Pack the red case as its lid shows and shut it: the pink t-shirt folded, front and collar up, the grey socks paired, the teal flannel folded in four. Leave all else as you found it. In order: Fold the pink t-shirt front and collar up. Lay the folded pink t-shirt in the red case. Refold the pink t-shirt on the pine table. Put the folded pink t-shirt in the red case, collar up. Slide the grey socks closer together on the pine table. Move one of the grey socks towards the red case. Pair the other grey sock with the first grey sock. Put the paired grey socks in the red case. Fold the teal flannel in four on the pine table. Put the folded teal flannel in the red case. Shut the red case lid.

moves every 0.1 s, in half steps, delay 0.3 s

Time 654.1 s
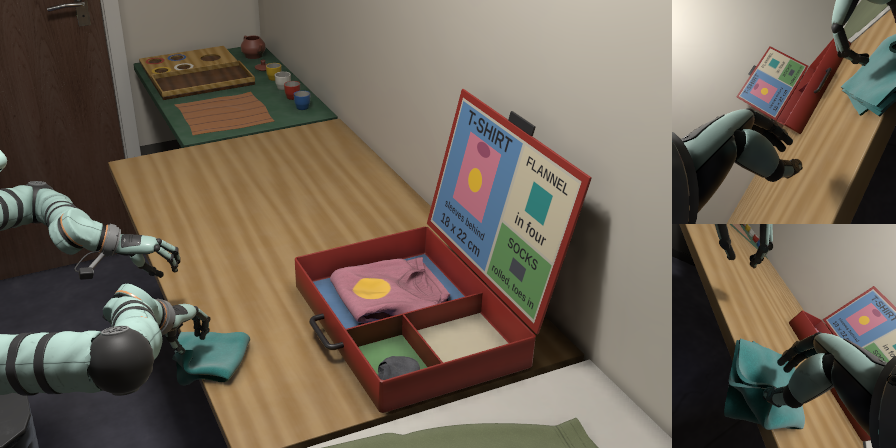C530 R425761586510599513561483577031t513518604i518562605m504561605e419694494 L406751633546586520412547501022t513478604i518443606m503443605e325739686

R501500496489504510500t500504500i500496500m500495500
R499500498489504510500t500504500i500496500m500495500
R499500498489504510500t500504500i500496500m500495500
R499500496490502508500t500504500i500496500m500495500
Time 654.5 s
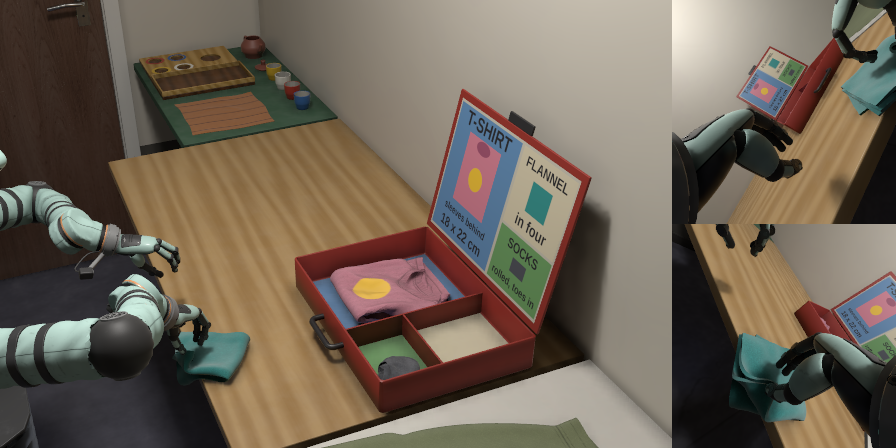C530 R425762585504600504564494576021t513523605i518557605m504555605e419691497 L406751633546586520412547500022t513478604i518443606m503443605e325739686

R497498495493502504500t500504500i500496500m500495500
R495496495t500505500i500496500m500495500
R495496495t500505500i500496500m500495500
R495496495t500505500i500496500m500495500
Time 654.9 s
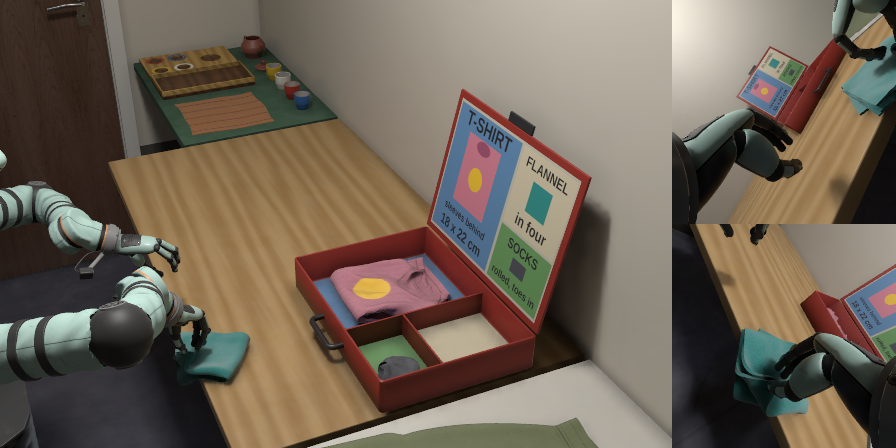C530 R424762584498600497566504575011t513527605i518552605m504549605e419689499 L406751633546586520412547500022t513478604i518443606m503443605e325739686

R495496497t500505500i500496500m500495500
Rt500505500i500496500m500494500
Rt500506500i500495500m500495499
R499498498t500506500i500495500
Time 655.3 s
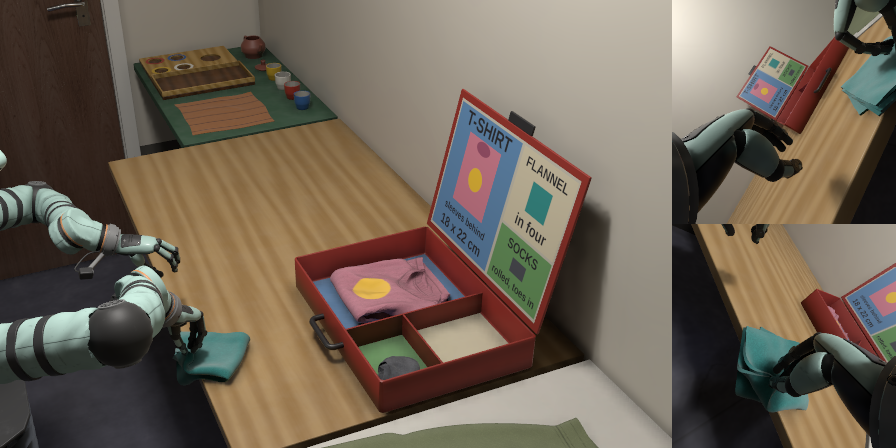C530 R424762584498600497566504575000t513533605i518547605m504543606e419688499 L406751633546586520412547501022t513478604i518443606m503443605e325739686

Rt500506499i500495499
Ri500494498
Rt501519493i499489496m501494497
Rt504533484i497481491m501490494
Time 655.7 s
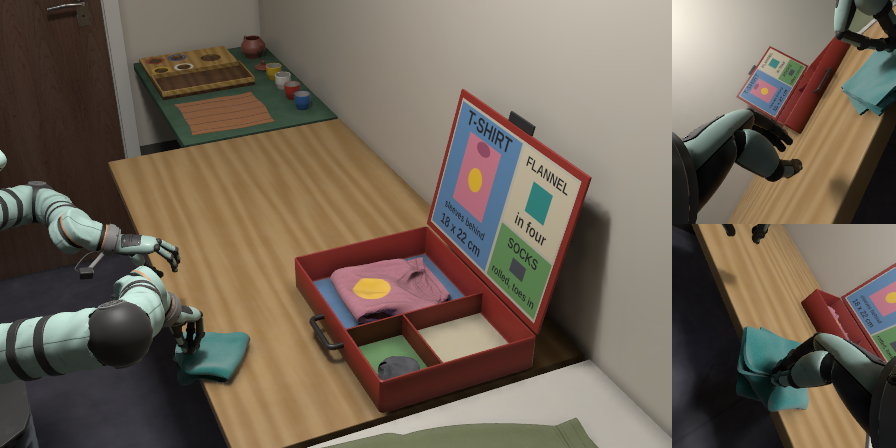C530 R424762583498600497566504575000t513536606i518544606m503540606e419688499 L406751633546586520412547500022t513478604i518443606m503443605e325739686

Rt506542473i496474484m501486491
Rt507539474m501486491
Rt507537475
hold
hold
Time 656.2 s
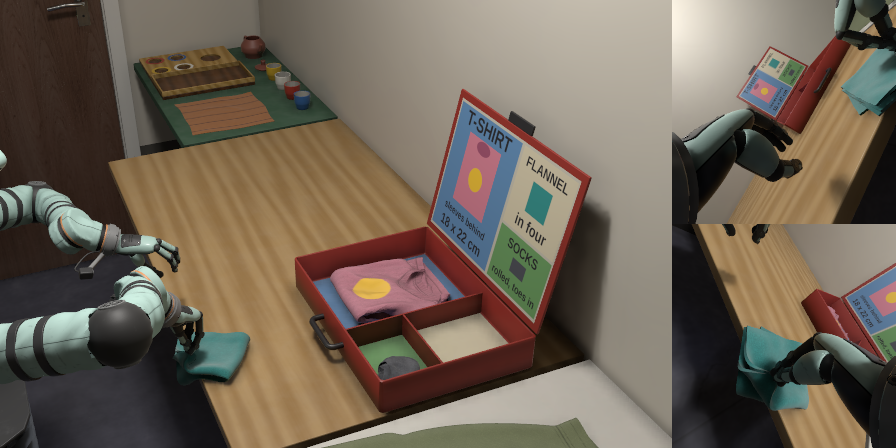C530 R424762583498600497566504575000t512543604i518540605m504538605e419688499 L406751633546586520412547500022t513478604i518443606m503443605e325739686

hold
Rt508534477
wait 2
R501492498
R502486499502502501500
R503478497502504499500
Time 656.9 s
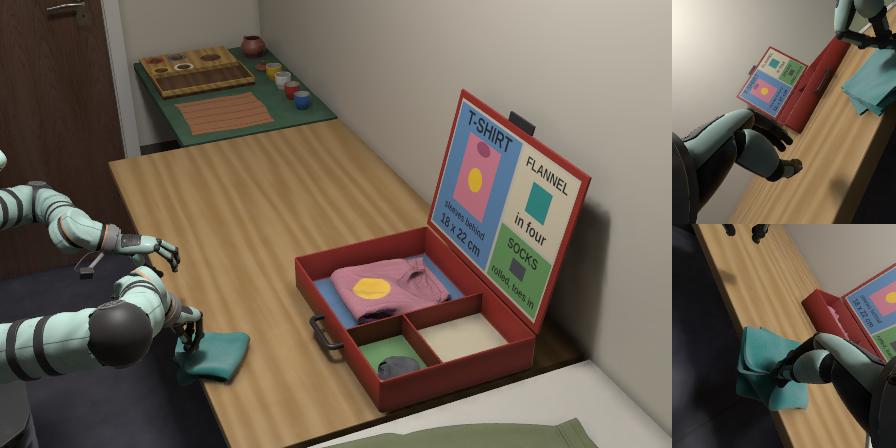C530 R424762583498600497566504575000t512545603i518541605m503537604e419688499 L406751633546586520412547500022t513478604i518443606m503443605e325739686

R505472495501504498500
R507468496501504498500
R508466494502504499500t501494502i499501500m500505501
R508466494502504499500t501491502
